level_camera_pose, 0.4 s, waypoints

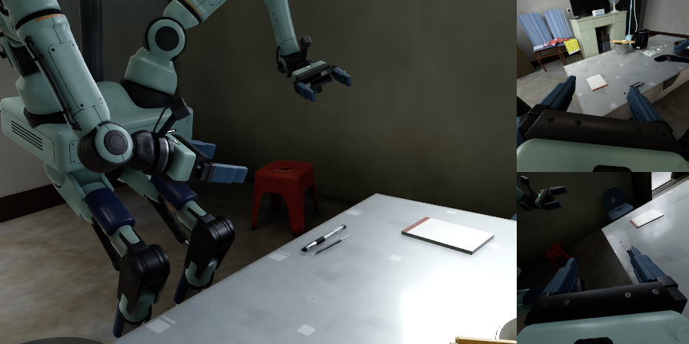R -75 219 828, 72 30 62, 58 24 -78, 94. L 175 139 1218, 36 23 -91, -91 29 -28, 94. Camera 419, -1 28 96, 100 5 0
R481555457572530562558524422094 L544535554536523409409529472094

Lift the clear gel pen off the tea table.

R505566467550568553565511425094 L541535544529549418405522479094
